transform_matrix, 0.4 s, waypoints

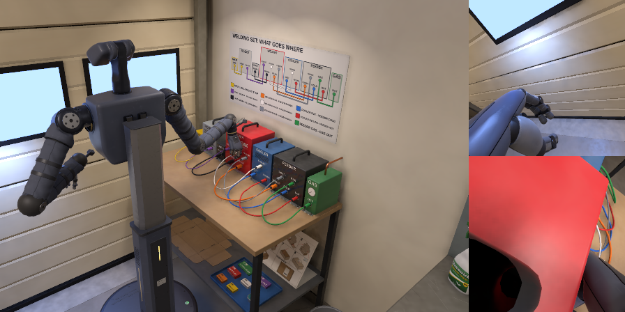R 163 -721 940, 41 -10 -91, -91 6 -42, 23, tips 14 28 124, 24 66 126, 6 66 125, -10 41 63, -22 39 59. L 290 200 987, 16 -11 -98, -87 -49 -9, 23, tips 15 -28 124, 23 -66 125, 6 -66 125, -10 -40 66, -21 -39 59. Base. Camera -1398 636 1938, 68 -59 -44, -64 -76 3
right matrix: -0.098 -0.906 0.413 0.163 -0.993 0.061 -0.101 -0.721 0.066 -0.420 -0.905 0.940; gripper: 0.023; thumb: 0.014 0.028 0.124; index: 0.024 0.066 0.126; middle: 0.006 0.066 0.125; ring: -0.010 0.041 0.063; little: -0.022 0.039 0.059
left matrix: 0.474 -0.866 0.160 0.290 -0.864 -0.492 -0.106 0.200 0.171 -0.088 -0.981 0.987; gripper: 0.023; thumb: 0.015 -0.028 0.124; index: 0.023 -0.066 0.125; middle: 0.006 -0.066 0.125; ring: -0.010 -0.040 0.066; little: -0.021 -0.039 0.059
base: 0.000 0.000 0.000

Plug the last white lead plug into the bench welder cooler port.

right matrix: -0.098 -0.906 0.413 0.153 -0.993 0.061 -0.101 -0.696 0.066 -0.420 -0.905 0.964; thumb: 0.015 0.028 0.124; index: 0.024 0.065 0.126; middle: 0.007 0.066 0.125; ring: -0.010 0.040 0.065; little: -0.021 0.039 0.059
left matrix: 0.474 -0.866 0.160 0.290 -0.864 -0.492 -0.107 0.200 0.171 -0.088 -0.981 0.987; gripper: 0.024; little: -0.022 -0.039 0.059
